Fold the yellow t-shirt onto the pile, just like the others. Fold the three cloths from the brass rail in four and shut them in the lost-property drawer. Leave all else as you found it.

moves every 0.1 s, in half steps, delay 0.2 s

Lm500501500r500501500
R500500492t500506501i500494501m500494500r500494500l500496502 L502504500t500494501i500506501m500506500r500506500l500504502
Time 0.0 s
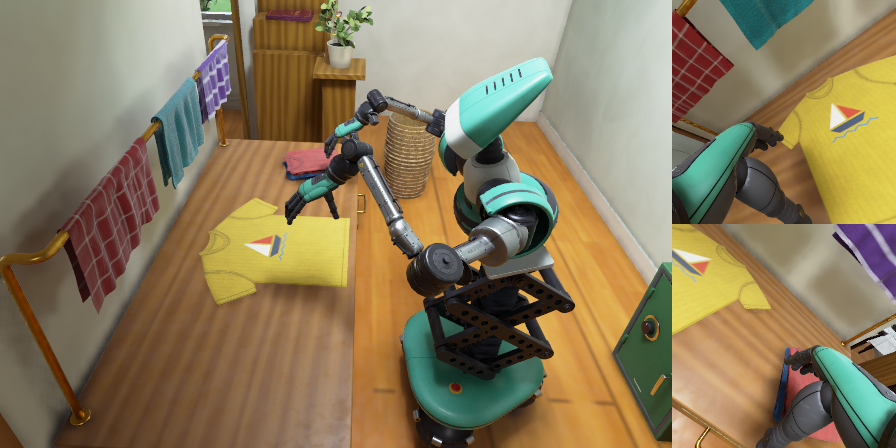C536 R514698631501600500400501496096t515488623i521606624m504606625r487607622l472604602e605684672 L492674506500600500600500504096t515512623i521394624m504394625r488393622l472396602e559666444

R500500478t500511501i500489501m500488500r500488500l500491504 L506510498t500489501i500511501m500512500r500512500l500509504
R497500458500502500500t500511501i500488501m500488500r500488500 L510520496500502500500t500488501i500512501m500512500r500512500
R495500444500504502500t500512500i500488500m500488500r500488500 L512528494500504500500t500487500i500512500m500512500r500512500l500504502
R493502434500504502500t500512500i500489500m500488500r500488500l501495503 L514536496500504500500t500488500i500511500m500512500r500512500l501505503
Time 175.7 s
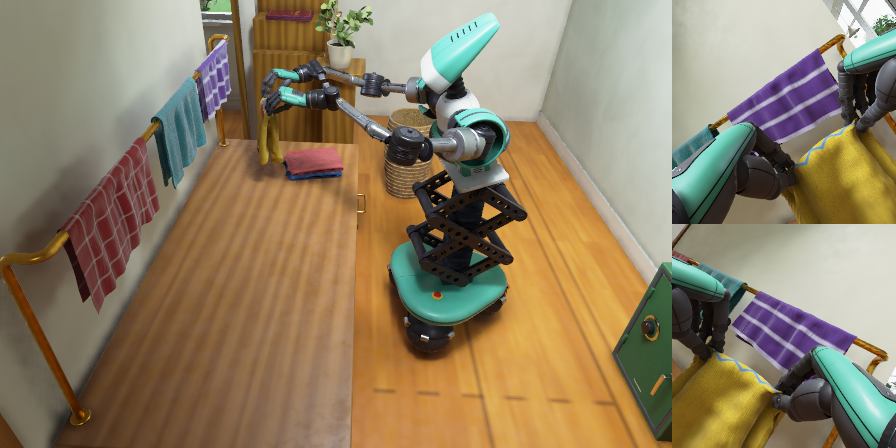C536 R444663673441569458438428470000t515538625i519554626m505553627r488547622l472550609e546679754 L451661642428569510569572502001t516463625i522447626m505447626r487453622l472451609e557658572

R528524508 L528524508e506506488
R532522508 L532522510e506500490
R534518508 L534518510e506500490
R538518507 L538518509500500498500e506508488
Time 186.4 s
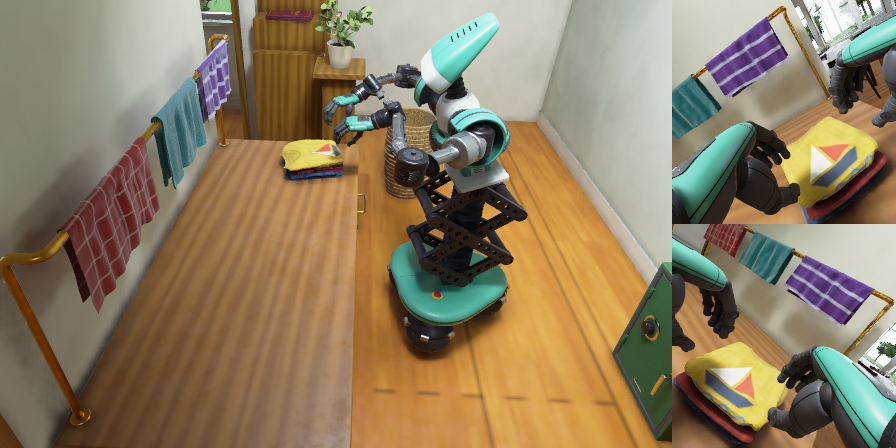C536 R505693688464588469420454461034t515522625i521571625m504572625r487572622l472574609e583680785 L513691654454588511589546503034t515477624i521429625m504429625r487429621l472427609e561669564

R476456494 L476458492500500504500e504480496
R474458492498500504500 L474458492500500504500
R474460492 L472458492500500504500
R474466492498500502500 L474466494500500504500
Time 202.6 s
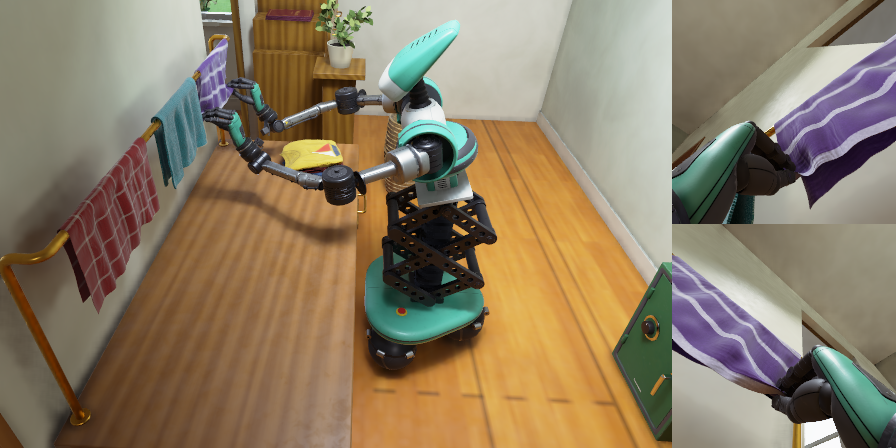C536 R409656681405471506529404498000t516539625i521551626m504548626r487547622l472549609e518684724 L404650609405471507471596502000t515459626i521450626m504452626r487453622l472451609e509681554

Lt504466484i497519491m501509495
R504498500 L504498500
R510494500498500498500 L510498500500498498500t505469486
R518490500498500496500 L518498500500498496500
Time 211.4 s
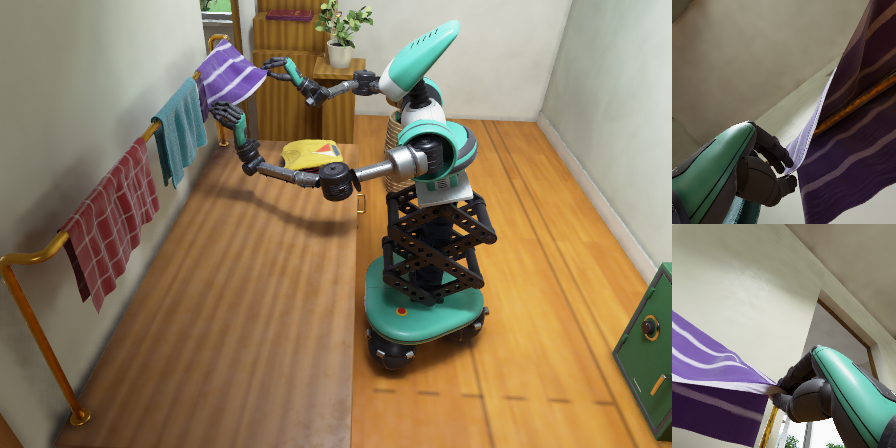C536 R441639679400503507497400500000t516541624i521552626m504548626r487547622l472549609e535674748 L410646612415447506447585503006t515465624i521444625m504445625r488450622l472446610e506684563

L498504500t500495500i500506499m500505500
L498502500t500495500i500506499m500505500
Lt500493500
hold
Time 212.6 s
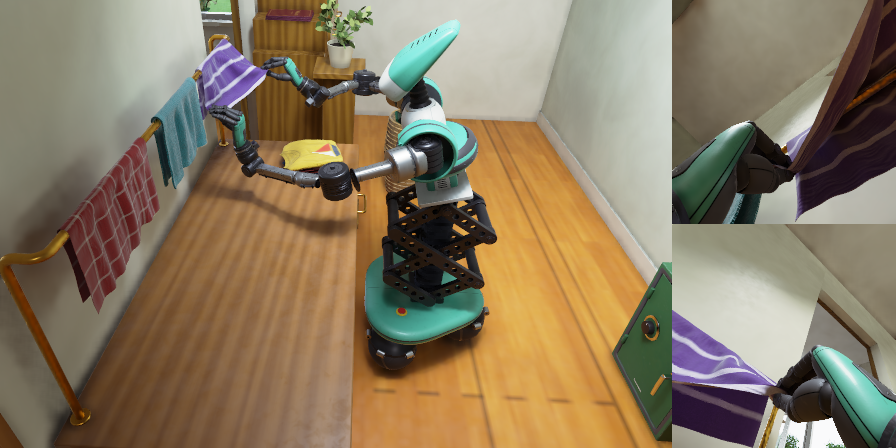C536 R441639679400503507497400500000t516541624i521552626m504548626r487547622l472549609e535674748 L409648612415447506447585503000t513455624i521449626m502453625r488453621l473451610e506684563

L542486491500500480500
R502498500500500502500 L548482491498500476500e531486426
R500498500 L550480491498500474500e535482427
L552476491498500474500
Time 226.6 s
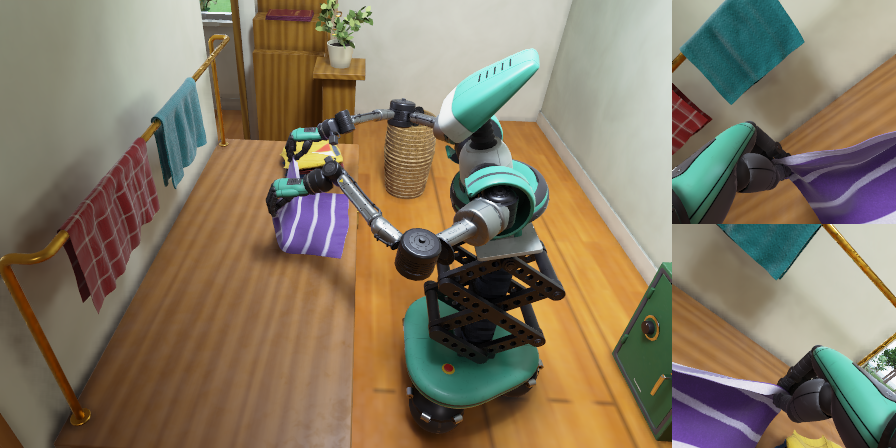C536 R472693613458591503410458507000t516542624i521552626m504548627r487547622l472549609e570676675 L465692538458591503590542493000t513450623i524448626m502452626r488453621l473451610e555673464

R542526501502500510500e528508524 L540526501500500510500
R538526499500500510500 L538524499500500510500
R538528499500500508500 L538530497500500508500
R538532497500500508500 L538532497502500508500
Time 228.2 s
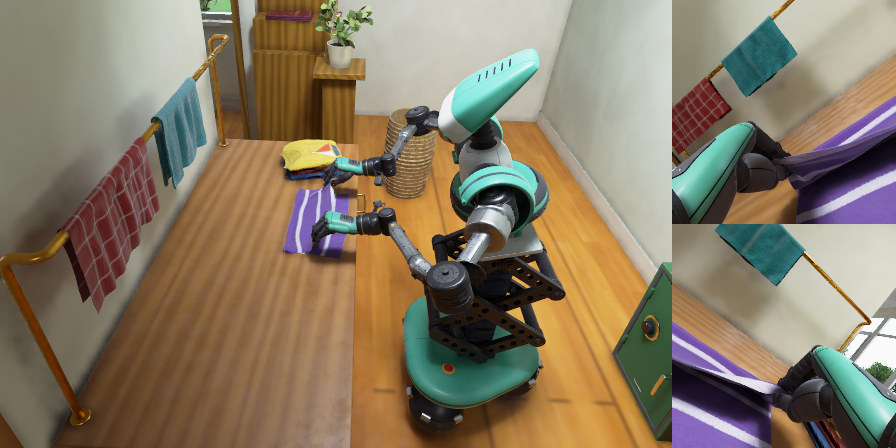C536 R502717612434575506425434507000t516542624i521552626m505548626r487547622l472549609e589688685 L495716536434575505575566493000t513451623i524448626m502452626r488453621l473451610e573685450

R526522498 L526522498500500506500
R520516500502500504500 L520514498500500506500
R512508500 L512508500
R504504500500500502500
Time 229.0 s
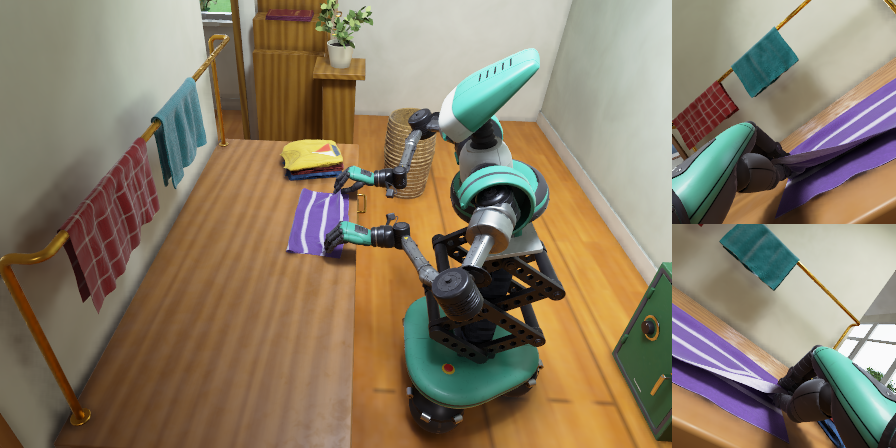C536 R509723611429571506430429506000t516542624i521552626m505548626r487547622l472549609e591691686 L502722535430571506570571494000t513451623i524448626m502452626r488453621l473451610e576688449

R506500500 L506502500
R512502500 L510504500
L510502500
hold
hold
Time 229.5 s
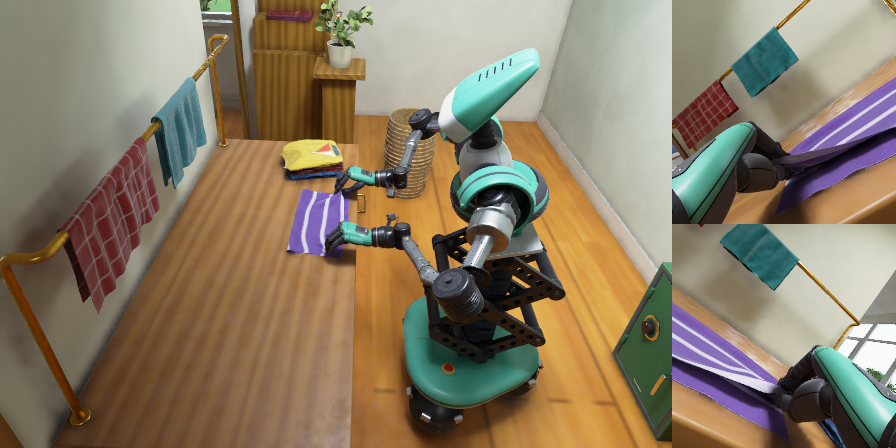C536 R511723611429571506430429506000t516542624i521552626m505548626r487547622l472549609e592691686 L503722535430571506570571494000t513451623i524448626m502452626r488453621l473451610e577689449

hold
hold
R502500500
L500500502
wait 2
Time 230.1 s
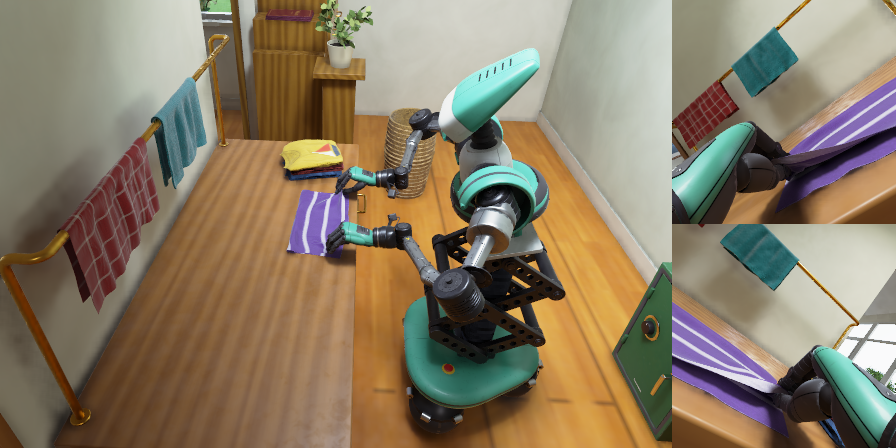C536 R511724611429571506430429506000t516542624i521552626m505548626r487547622l472549609e592691686 L503722535430571506570571494000t513451623i524448626m502452626r488453621l473451610e577689449

hold
R498498500t502525488i499484493m500493495r500502500l500502500 L498498500t505479489i496518492m503507495r500498501l499499500
R496496500t501509495i500497498m499504498r500507500l499509501 L496496500t503497497i498503498m502497498r500493501l499492501
R496494500t500489500i501512500m500515500r499516500l499519501 L496494500t503513501i499489500m501482502r499480501l499481500
R496494500t499481501i501517500m501519500r500517500l500521500 L496494500t502524502i501484499m499482499r500483500l500477500
R496494500t499479501i500517499m501516499l501513499 L496494500t502528503i498485499m500484499r501490499l501486499
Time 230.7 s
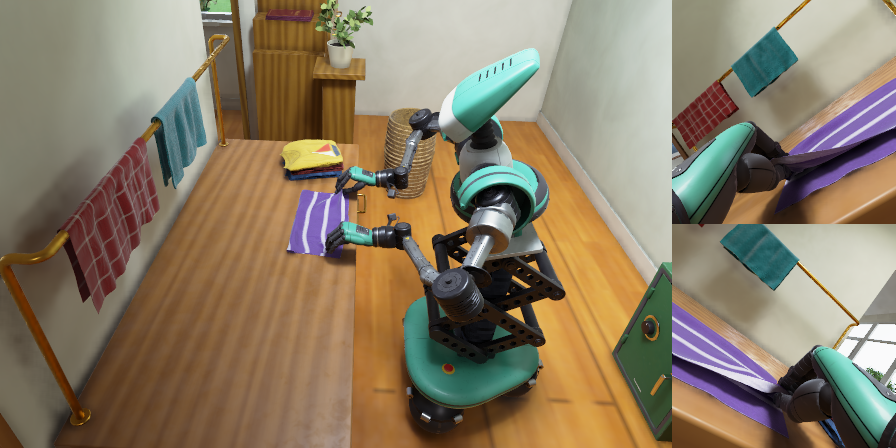C536 R510723611430571506430429506000t516543623i521554626m503551625r487551622l471555610e592691686 L503722535430571506570571494000t514450622i522445627m503449626r487449622l472446610e576689449

R496494500t499489500i500509499m500509499r501509500l501506499 L496494500t500517500i499491499m501492498r500493499
R496494500t500497500m500504500 L496494500t499506500i499497500m501497500
R496494500i500499500 L496496500r500496500
R496494500i500499500 L496496500i500501500
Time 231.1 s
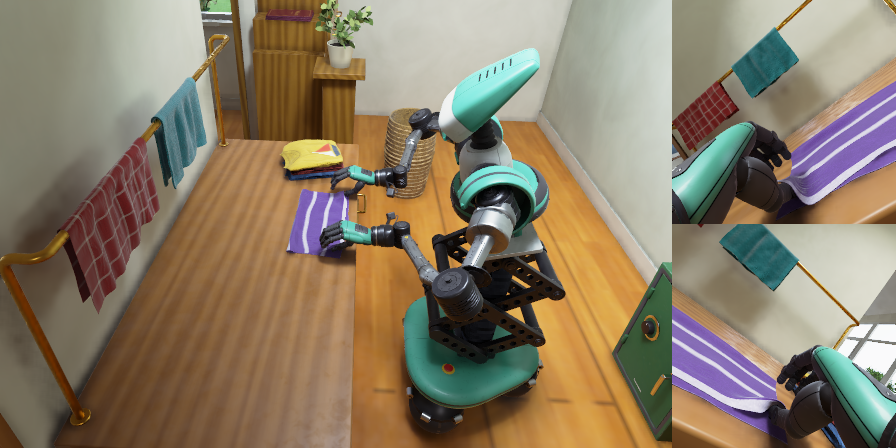C536 R510722612429571506430429506032t515523624i521571625m504570625r488568622l472572609e592691686 L502721535429571506570571494032t516477624i521429625m504430625r487432621l472428609e576688449

R496496500 L496496500t500499500
hold
hold
R500498500
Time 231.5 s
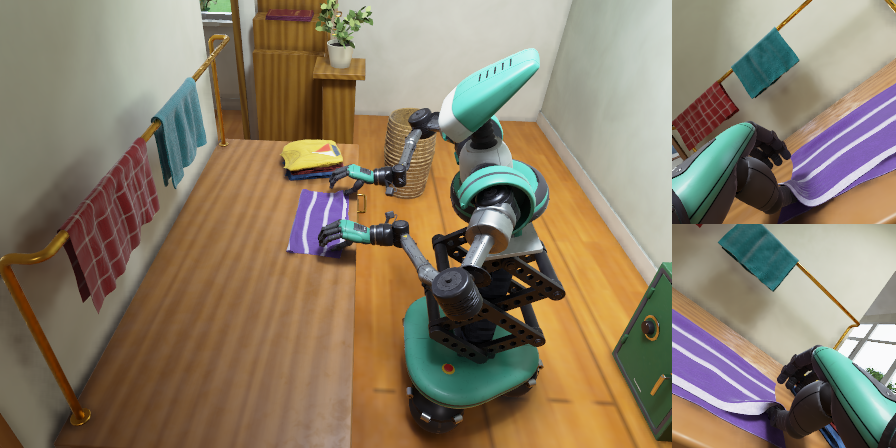C536 R509721612429571506430429506032t515523624i521570625m504570625r488570622l472573609e591690686 L501720535430571506570571494032t515477624i521430625m504430625r488430621l472428609e576688450

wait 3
R502500506 L500498496
R504500512500500498500 L502498490500500498500
R504500518500500496500 L502498482500500496500
R506500522500500494500 L502500478500500494500
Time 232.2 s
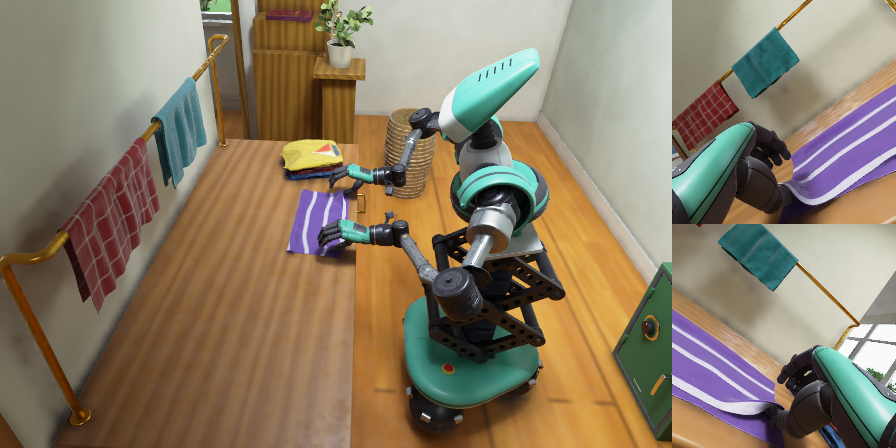C536 R509721613430571506429429506032t515523624i521570625m504570625r488570622l472573609e592690687 L501720534430571506571570494032t515477624i521430625m504430625r488430621l472428609e577688449

R506500524500500494500 L502500476
R506498524500500496500 L504498478500500496500
R504498522500500496500 L502498478500500494500
R504498520500500494500 L500498480500500494500
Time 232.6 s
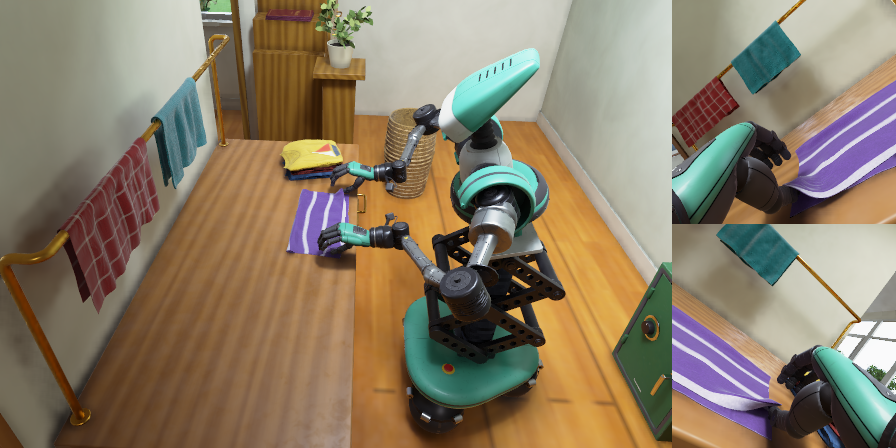C536 R510722617432573506427432506032t515523624i521570625m504570625r488570622l472573609e597687689 L501720530432573506573568494032t515477624i521430625m504430625r488430621l472428609e581685446

R502498516498500494500 L500500484500500494500
R500498510498500494500 L502498486498500494500
R500496508500500490500 L500496490498500492500
R498492506500500488500 L498494492498500490500
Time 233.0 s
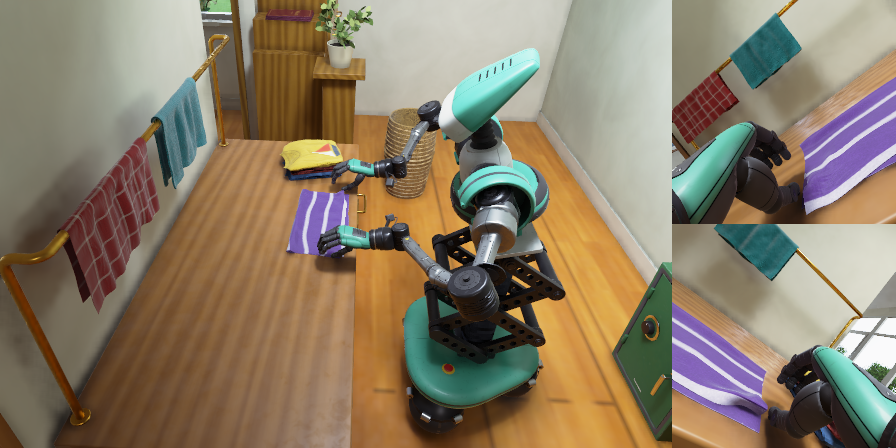C536 R511721620435576505424435507032t515523624i521570625m504570625r488570622l472573609e600684691 L501720526436576506576565494032t515477624i521430625m504430625r488430621l472428609e584682444

R498486504500500488500 L498490494500500488500
R498484502500500486500 L500484494500500488500
R498478502500500486500 L500480494500500488500
R498474502498500486500 L498476494500500490500
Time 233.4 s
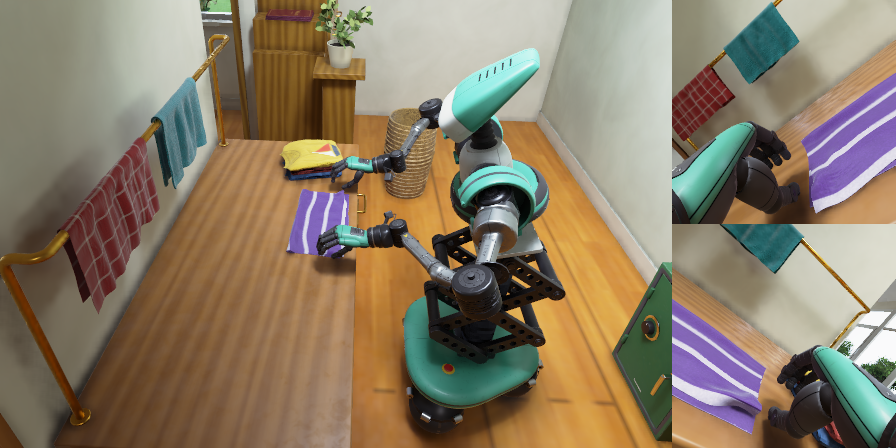C536 R511720621442582505419442507032t515523624i521570625m504570625r488570622l472573609e601682691 L501718525442581505581559493032t515477624i521430625m504430625r488430621l472428609e585680443

R498470502498500488500 L498476496498500490500
R498472502500500488500 L498478498498500490500
R498476500500500490500 L498482500500500492500
R498482500500500492500 L498484500500500494500
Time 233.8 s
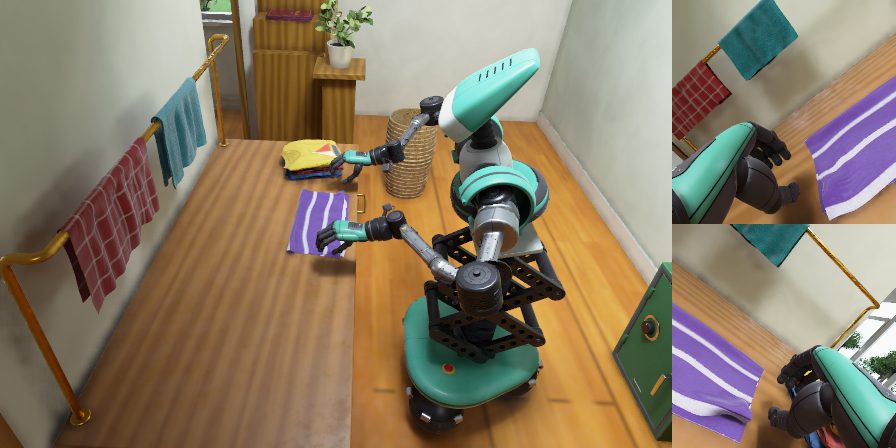C536 R511714622450587504414450507032t515523624i521570625m504570625r488570622l472573609e600679692 L501714524448585504585552492031t515477624i521430625m504430625r488430621l472428609e585677443

hold
R500496500
hold
hold
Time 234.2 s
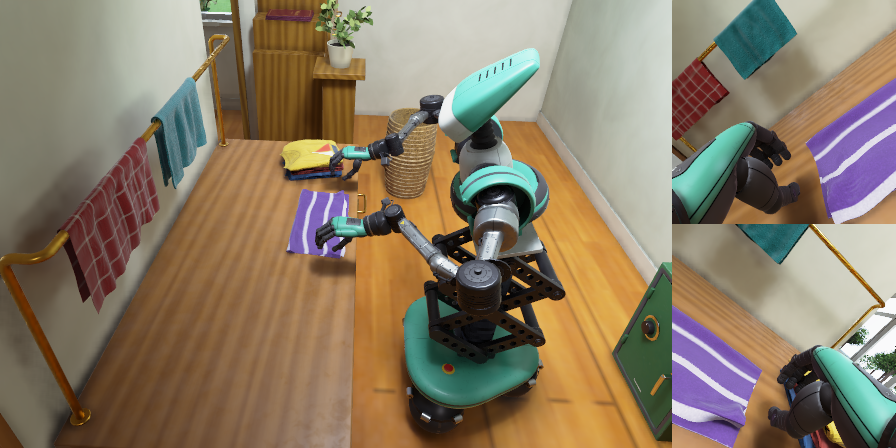C536 R510712622453588504412453507032t515523624i521570625m504570625r488570622l472573609e599678691 L501712524450587504586550492031t515477624i521430625m504430625r488430621l472428609e585677443

B497501496
B488505483
B476511466
B464517449
B456522438
B452525431
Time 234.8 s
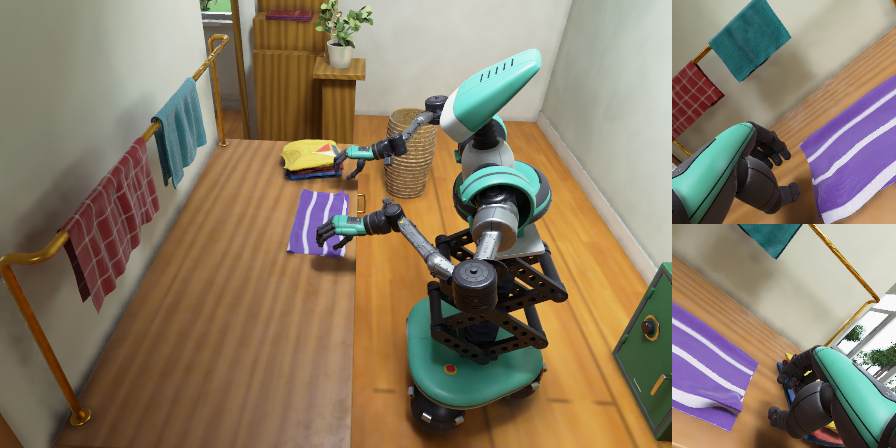C536 R519713627454589507412454513032t515523624i521570625m504570625r488570622l472573609e618678690 L504713530451587507586550487031t515477624i521430625m504430625r488430621l472428609e583677443

B453524431
B457522437
B465517449
B476512465
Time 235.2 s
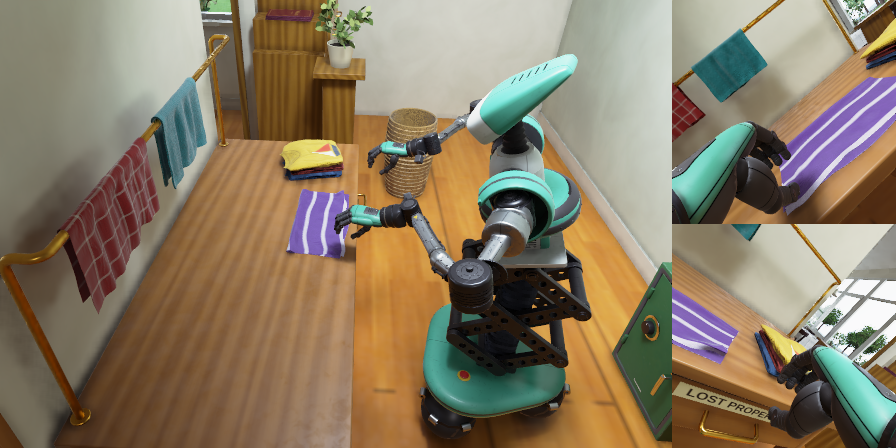C536 R552712636456588516417453529032t515523624i521570625m504570625r488570622l472573609e660678680 L519712543453587517582550471031t515477624i521430625m504430625r488430621l472428609e579677444

B489505484
hold
hold
hold
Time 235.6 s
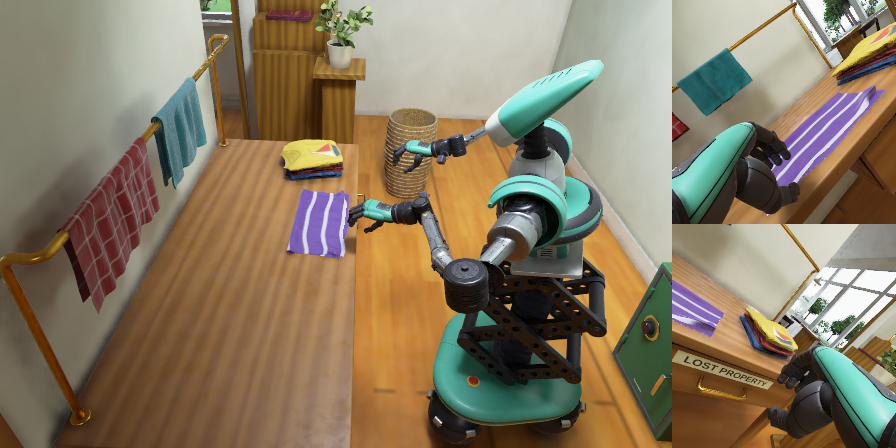C536 R567712637457588520420453536032t515523624i521570625m504570625r488570622l472573609e674678674 L526712548454586521579550464031t515477624i521430625m504430625r488430621l472428609e577677445

hold
hold
hold
hold
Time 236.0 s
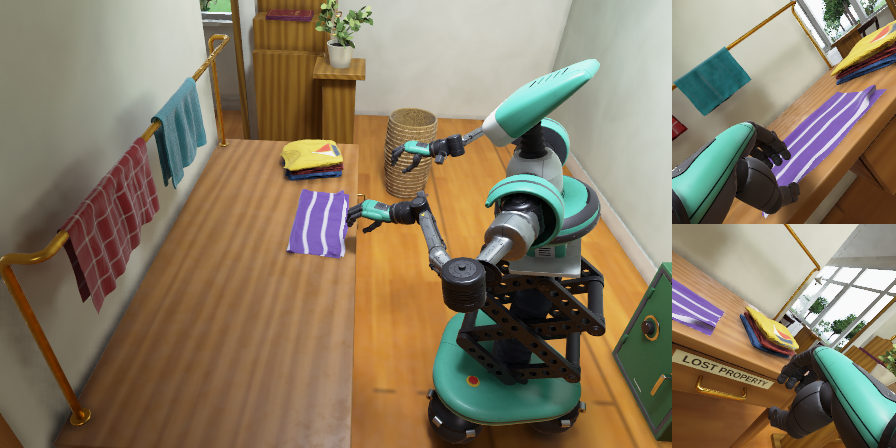C536 R566712638457588520419453536032t515523624i521570625m504570625r488570622l472573609e673678674 L525712549454587521579550464031t515477624i521430625m504430625r488430621l472428609e577677445

hold
Rt512506501i500511501m500503501r500501500
Rt538523494i502533498m499517503r499512502l499503500
Rt550543479i504552488m499551499r497537499l495516498
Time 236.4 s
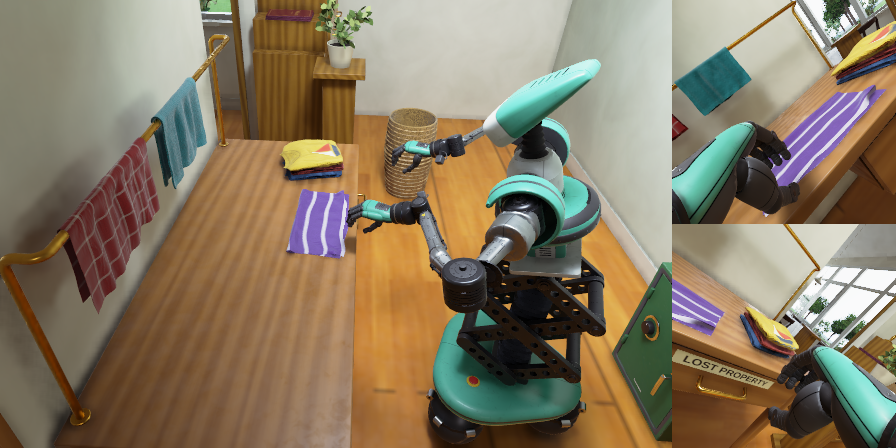C536 R566712638457588520419453536032t515523624i521570625m504571625r488570622l472573609e673678674 L525712549454587521579550464031t515477624i521430625m504430625r488430621l472428609e577677445

Rt537557462i505556474m500565487r496555489l491531491
Rt503559456i503535479m501553480r496553479l491538483
Rt488540468m501531479l494528484
Rt491517486i501506494l497518485
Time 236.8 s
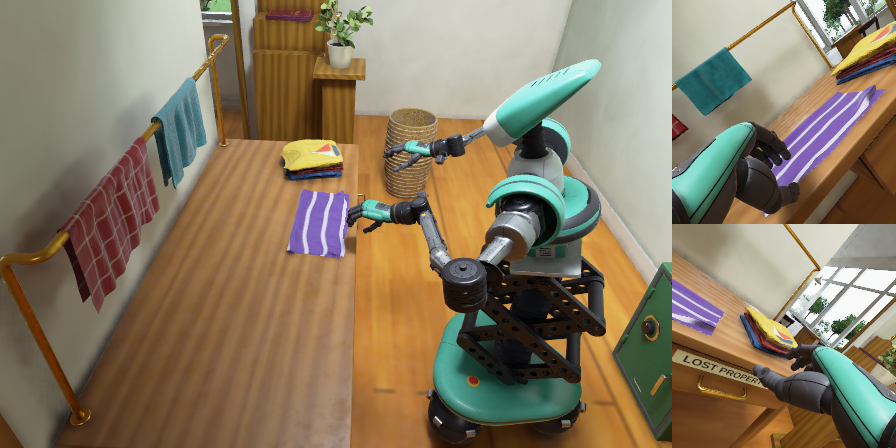C536 R566712638457588520419453536041t571575597i526631608m504631621r484618617l465597604e673678674 L525712549454587521579550464031t515477624i521430625m504430625r488430621l472428609e577677445

Rt497503497i500497502m500503496l499508492
Rt502498502i498475511m500484510r501492505l500501498
Rt503496504i497455509m500457515r503471512l502485509
Rt503495504i498454498m501447506r503452506l505464511
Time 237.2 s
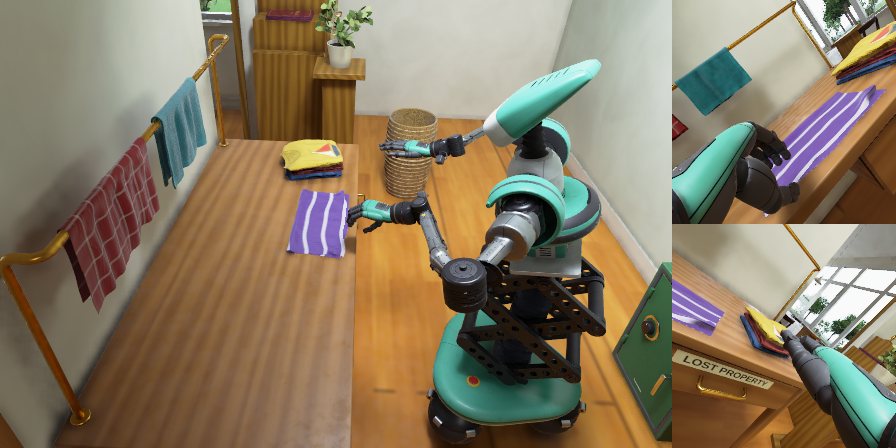C536 R566712638457588520419453536026t560602575i526636603m504649606r483639604l461621587e673678674 L525712549454587521579550464031t515477624i521430625m504430625r488430621l472428609e577677445

Rt502497502i499470494m501459496r503456497l506457503
Rt503498501m500479494r502471491l505467494
Rt502498501i500495498m500492497
Rm500495497l501494497
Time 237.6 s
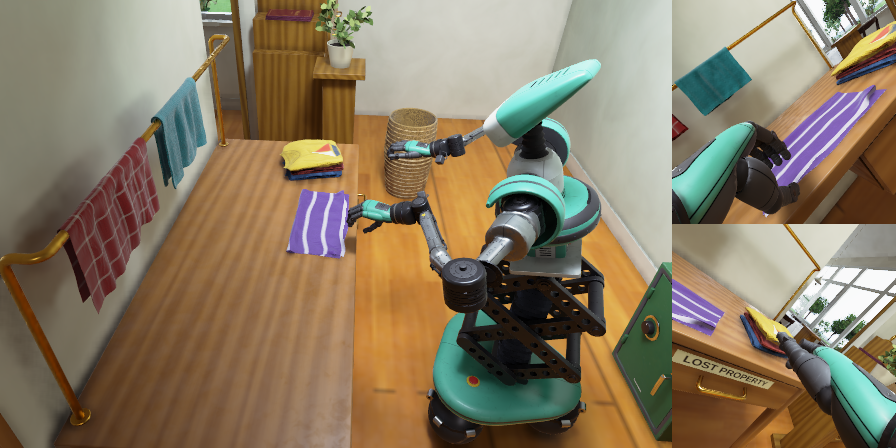C536 R566712638457588520419453536000t563597579i523584606m505591615r486586610l467579596e673678674 L525712549454587521579550464031t515477624i521430625m504430625r488430621l472428609e577677445

Rl499496502
Rl500496502
Rl500496502
Rl501496502
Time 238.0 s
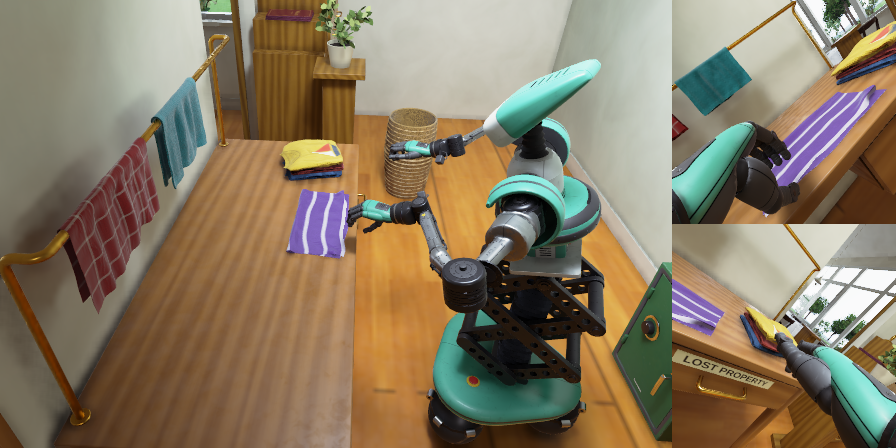C536 R566712638457588520419453536000t564596580i524581605m505584611r487579606l468568593e673678674 L525712549454587521579550464031t515477624i521430625m504430625r488430621l472428609e577677445

Rl501496502
Rl501496502
Rl500496502
Rl500496502
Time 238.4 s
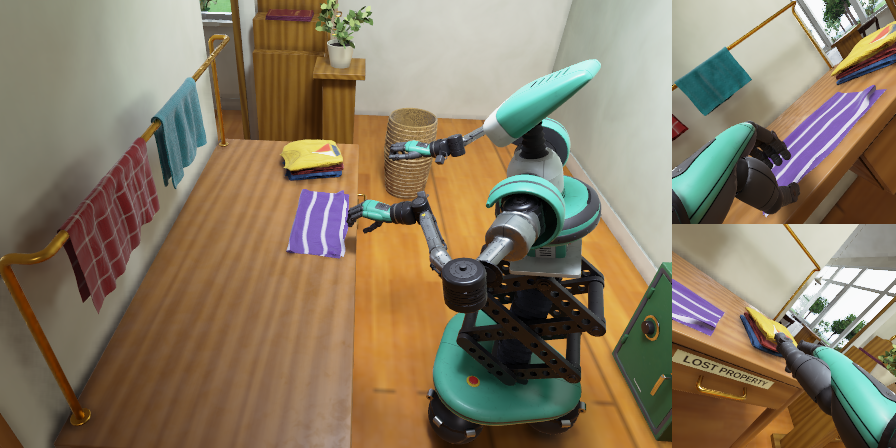C536 R566712638457588520419453536000t565596580i524581605m505584611r487579606l469562596e673678674 L525712549454587521579550464031t515477624i521430625m504430625r488430621l472428609e577677445

Rl501496501
Rl501498502
hold
Rl500501502
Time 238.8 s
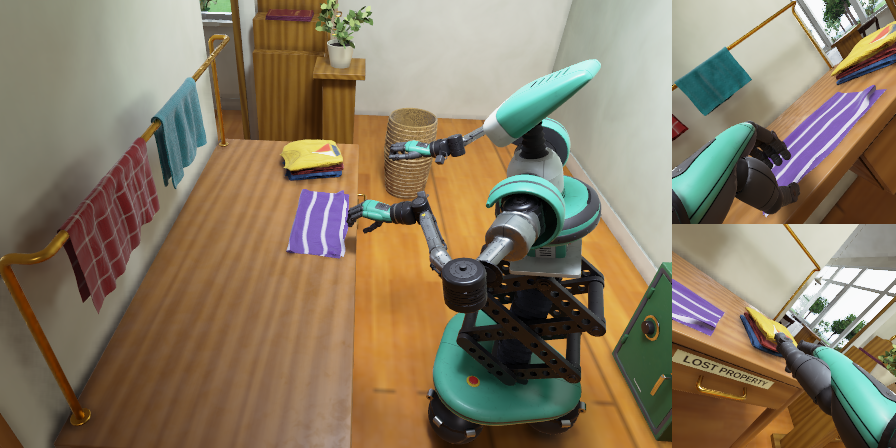C536 R566712638457588520419453536000t565596580i524581605m505584611r487579606l470558598e673678674 L525712549454587521579550464031t515477624i521430625m504430625r488430621l472428609e577677445

Rl499502502
R500500500l499502502
R500512498500498504500l499502502
R498530494502494508500l500502502
R494548492504492514500l500502502
R488562490504490518500l500502502
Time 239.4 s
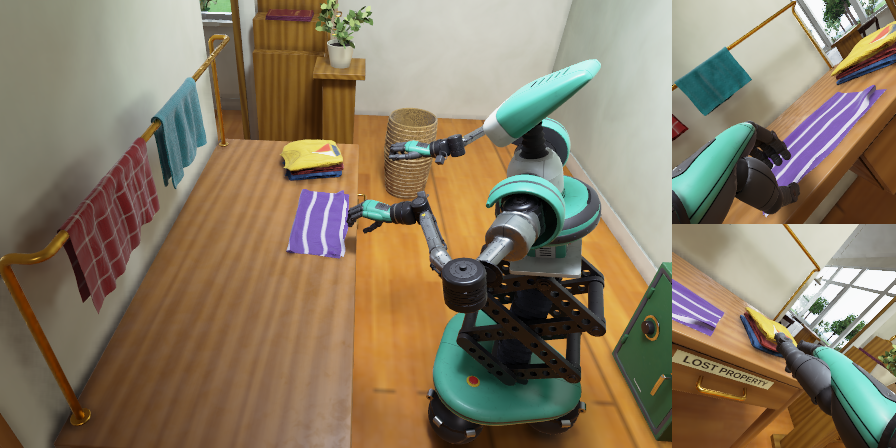C536 R566714638456587519420452535000t565596580i524581605m505584611r487579606l469560602e674679674 L525712549454587521579550464031t515477624i521430625m504430625r488430621l472428609e577677445

R484570490504486520500l499503502
R480572490504486522500l499503502
R476570492506486524500l499503502
R472568490506484524500l499503502
